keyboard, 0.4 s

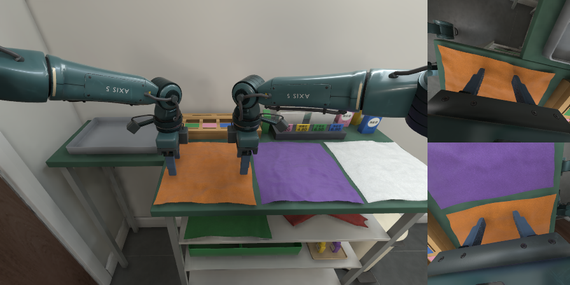R 81 371 418, 1 100 2, 1 2 -100, 60. L -113 377 420, -1 100 0, -1 0 100, 60. Base. Head 0 36. Camera 406, 0 59 81, 100 0 0

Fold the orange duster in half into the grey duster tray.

R> f6 w1 L> f6
